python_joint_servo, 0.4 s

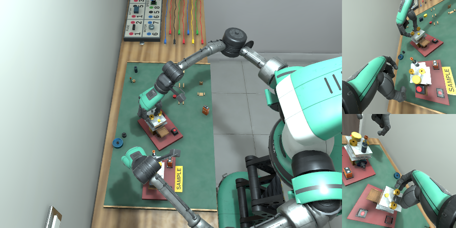R joints 104 52 -84 98 82 -64 20, 585 -160 150, 0 -1 -100, 88 47 0, 21, tips 12 27 124, 23 63 126, 6 62 124, -10 43 56, -22 41 51. L joints 88 29 -54 77 84 -81 -18, 605 75 183, 0 0 -100, -50 87 0, 38, tips 15 -10 114, 15 -83 115, 6 -43 74, -10 -41 66, -22 -39 60. Torso joints 216. Base. Camera 488 522 1157, 2 -57 -82, -100 -2 0
right.servo_j([1.817, 0.916, -1.472, 1.719, 1.431, -1.123, 0.352])
right.gripper.move(0.021)
right.move_thumb(0.012, 0.027, 0.124)
right.move_index(0.023, 0.063, 0.126)
right.move_middle(0.006, 0.062, 0.124)
right.move_ring(-0.010, 0.043, 0.056)
right.move_little(-0.022, 0.041, 0.051)
left.servo_j([1.541, 0.515, -0.947, 1.341, 1.471, -1.421, -0.314])
left.gripper.move(0.038)
left.move_thumb(0.015, -0.010, 0.114)
left.move_index(0.015, -0.083, 0.115)
left.move_middle(0.006, -0.043, 0.074)
left.move_ring(-0.010, -0.041, 0.066)
left.move_little(-0.022, -0.039, 0.060)
torso.move(0.216)
base.move(0.000, 0.000, 0.000)

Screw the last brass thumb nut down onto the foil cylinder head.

right.servo_j([1.712, 0.763, -1.331, 1.309, 1.962, -1.337, -0.828])
right.gripper.move(0.020)
right.move_thumb(0.014, 0.029, 0.125)
right.move_middle(0.006, 0.063, 0.125)
right.move_ring(-0.010, 0.040, 0.062)
right.move_little(-0.021, 0.039, 0.056)
left.servo_j([1.538, 0.516, -0.948, 1.341, 1.471, -1.419, -0.317])
left.move_index(0.015, -0.082, 0.115)
left.move_middle(0.006, -0.044, 0.074)
left.move_little(-0.021, -0.039, 0.060)
torso.move(0.217)
